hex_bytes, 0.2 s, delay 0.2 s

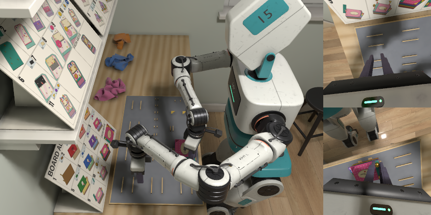R 139 1004 693, 0 100 0, -43 0 -90, 17. L -77 980 584, 0 100 0, 2 0 100, 27. Base. Camera 1863, 0 71 70, 100 -1 0

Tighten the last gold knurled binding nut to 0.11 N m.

8037FF80680C803845C08800800800800800800CA1800800800
